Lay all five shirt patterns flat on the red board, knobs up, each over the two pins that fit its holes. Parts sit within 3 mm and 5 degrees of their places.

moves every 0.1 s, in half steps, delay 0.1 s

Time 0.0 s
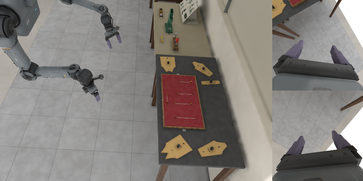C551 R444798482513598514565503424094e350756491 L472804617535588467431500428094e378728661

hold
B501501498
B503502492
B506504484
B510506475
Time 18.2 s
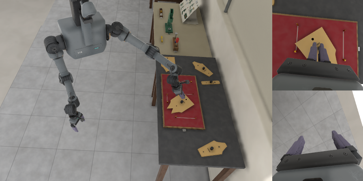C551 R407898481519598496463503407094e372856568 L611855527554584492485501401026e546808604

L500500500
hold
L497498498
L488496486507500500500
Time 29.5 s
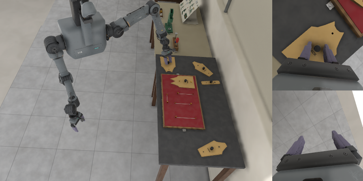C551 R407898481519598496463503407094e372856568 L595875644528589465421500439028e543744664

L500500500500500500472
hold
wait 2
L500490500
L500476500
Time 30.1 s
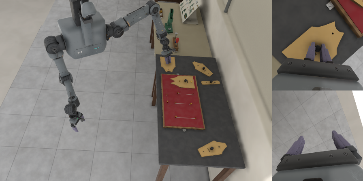C551 R407898481519598496463503407094e372856568 L595875644527589465421500439021e543743664

L502458501
L502444501
L500438500
L500440500
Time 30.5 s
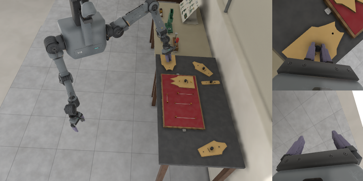C551 R407898481519598496463503407094e372856568 L595865644528589465421500439021e539734663

L500454500
L500472500
L500488500
hold
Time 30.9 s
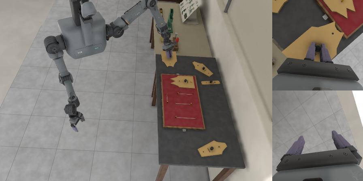C551 R407898481519598496463503407094e372856568 L595856644528589465421500439021e536728662

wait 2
L500498500
B503499495
B510496482
B519492465
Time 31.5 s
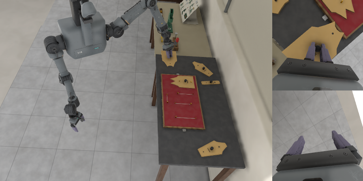C551 R406898481519598496462503408094e371856567 L595856642527589464420500440021e537728657

L500502490 B527489450
B531487441
B532486439
B529488445
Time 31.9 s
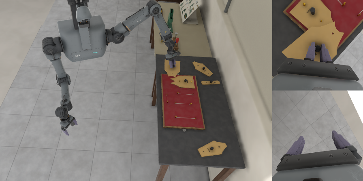C551 R386898469518598492448503415094e365856561 L599856598521589460412500453021e544728621

B523491457
B514494473
B506498488
B506500487
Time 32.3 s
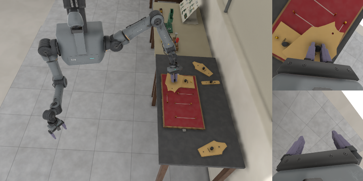C551 R370898463517598490438503421094e361856557 L596856567516589458407500463021e545728601

B515499472
B526497455
B533496444
B535495440
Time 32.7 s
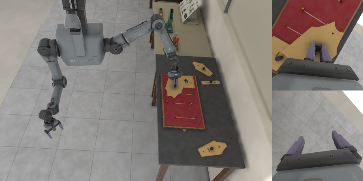C551 R359898461516598489431503428094e359856554 L595856541512589457404500473021e547728574

B533496443
B527497452
B518498468
B508499485
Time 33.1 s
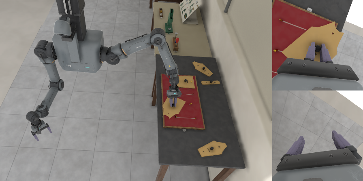C551 R340898457514598486420503440094e355856550 L585856497505589455401500489021e544728542

B506501489
B513503477
B523504460
B531505446
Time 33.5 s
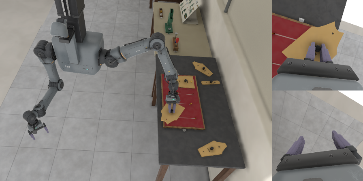C551 R334899459513598486416503445094e354856548 L581856484502589455400500495021e542728527

B535505440
B534505442
B529505450
B520504464
